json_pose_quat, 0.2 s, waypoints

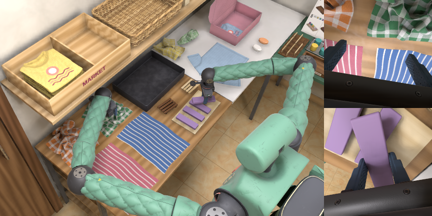R 621 -454 886, 0 -1 -100, 77 -63 0, 39. L 896 75 932, 0 0 -100, 0 -100 0, 110. Base. Camera -25 700 2474, 39 -46 -80, -73 -68 4
{"right": {"position": [0.621, -0.454, 0.886], "rotation": [0.004, 0.904, 0.427, -0.003], "gripper": 0.039}, "left": {"position": [0.896, 0.075, 0.932], "rotation": [0.001, -1.000, 0.000, 0.001], "gripper": 0.110}, "base": [0.000, 0.000, 0.000]}

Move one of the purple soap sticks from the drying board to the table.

{"right": {"position": [0.623, -0.402, 0.887], "rotation": [-0.001, 0.880, 0.474, -0.001], "gripper": 0.030}}
